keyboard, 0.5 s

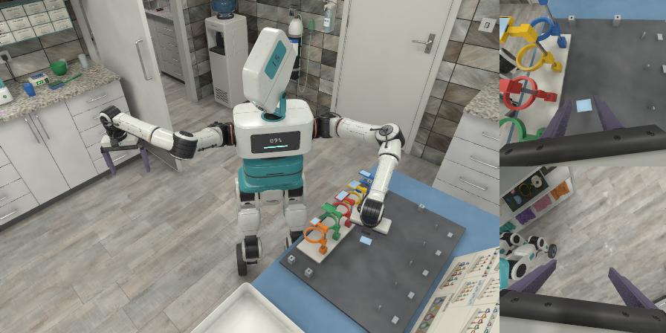R -530 845 1016, 0 100 0, -100 0 -8, 128. L 411 1020 798, 22 90 36, 85 0 -52, 55. Base. Camera 1079, -3 64 77, 100 5 0

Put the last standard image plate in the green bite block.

L> f17
